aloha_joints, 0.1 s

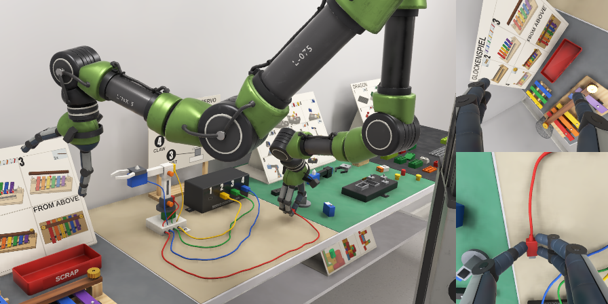R joints 33 -13 88 -42 -73 -84, 293 -441 38, 4 -2 -100, 44 90 0, 11, tips 0 -15 144, 12 14 147, -12 13 146. L joints -7 32 76 5 -112 8, 716 130 300, 57 -7 -82, -82 -2 -57, 126, tips 0 75 145, 12 -74 147, -12 -74 147. Torso joints 816. Base. Camera 77 1032 706, 26 -91 -32, -95 -29 5
[-0.128, 0.556, 1.319, 0.088, -1.952, 0.132, 1.00, 0.000, 0.075, 0.145, 0.012, -0.074, 0.147, -0.012, -0.074, 0.147, 0.576, -0.220, 1.543, -0.728, -1.268, -1.473, 0.09, 0.000, -0.015, 0.144, 0.012, 0.014, 0.147, -0.012, 0.013, 0.146, 0.816, 0.000, 0.000, 0.000]

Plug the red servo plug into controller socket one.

[-0.128, 0.557, 1.317, 0.087, -1.951, 0.132, 1.00, 0.000, 0.075, 0.145, 0.012, -0.074, 0.147, -0.012, -0.074, 0.147, 0.466, -0.158, 1.572, -0.691, -1.408, -1.455, 0.00, 0.000, 0.001, 0.137, 0.012, -0.002, 0.140, -0.012, -0.002, 0.139, 0.816, 0.000, 0.000, 0.000]
